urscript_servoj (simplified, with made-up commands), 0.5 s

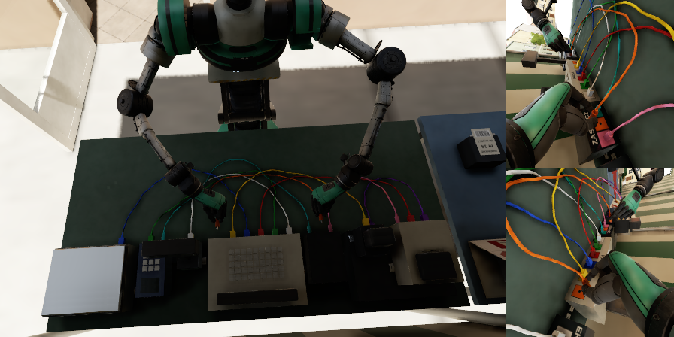R joints 44 40 -44 91 69 -47 -75, 600 -129 83, 65 -2 -76, 1 100 -1, 2, tips 15 34 124, 16 58 126, 7 44 65, -10 42 57, -22 42 52. L joints 77 58 -90 83 123 -33 -106, 606 229 86, 62 -3 -78, 4 100 0, 3, tips 15 -34 124, 16 -57 126, 7 -45 64, -10 -42 57, -21 -41 52. Torso joints 290. Base. Camera 829 -4 1099, -37 1 -93, 7 100 -2
right: servoj([0.7619, 0.6989, -0.7747, 1.5969, 1.2075, -0.8149, -1.3120])
right: rq_move(250)
right: set_thumb([0.015, 0.034, 0.124])
right: set_index([0.016, 0.058, 0.126])
right: set_middle([0.007, 0.044, 0.065])
right: set_ring([-0.010, 0.042, 0.057])
right: set_little([-0.022, 0.042, 0.052])
left: servoj([1.3520, 1.0071, -1.5724, 1.4485, 2.1446, -0.5732, -1.8457])
left: rq_move(248)
left: set_thumb([0.015, -0.034, 0.124])
left: set_index([0.016, -0.057, 0.126])
left: set_middle([0.007, -0.045, 0.064])
left: set_ring([-0.010, -0.042, 0.057])
left: set_little([-0.021, -0.041, 0.052])
set_torso([0.290])
set_base([0.000, 0.000, 0.0000])

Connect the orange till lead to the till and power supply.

right: servoj([0.7916, 0.6089, -0.7932, 1.4088, 1.2585, -0.7960, -1.4335])
right: rq_move(255)
right: set_thumb([0.017, 0.043, 0.122])
right: set_index([0.017, 0.050, 0.124])
right: set_middle([0.007, 0.045, 0.063])
right: set_ring([-0.010, 0.043, 0.056])
right: set_little([-0.021, 0.042, 0.052])
left: servoj([1.2759, 0.8655, -1.5178, 1.2194, 2.1997, -0.6256, -1.9481])
left: rq_move(255)
left: set_thumb([0.016, -0.042, 0.122])
left: set_index([0.017, -0.049, 0.123])
left: set_middle([0.007, -0.045, 0.063])
left: set_ring([-0.011, -0.043, 0.056])
left: set_little([-0.021, -0.042, 0.051])
